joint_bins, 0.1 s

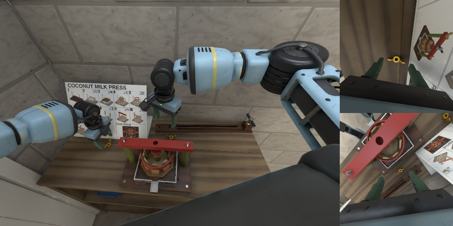R joints 116 26 -103 95 98 -80 -64, 489 -102 220, 0 1 -100, 75 67 0, 68. L joints 100 22 -112 61 -84 66 -82, 588 192 56, 0 1 -100, 85 -52 -1, 68. Torso joints 475. Base. Head -16 45. Camera 144 -23 618, 68 -19 -71, -27 -96 0

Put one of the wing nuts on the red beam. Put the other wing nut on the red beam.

123 129 129 117 126 128 81 157 126 126 128 125 128 127 127 158 129 128 128 128 128 128
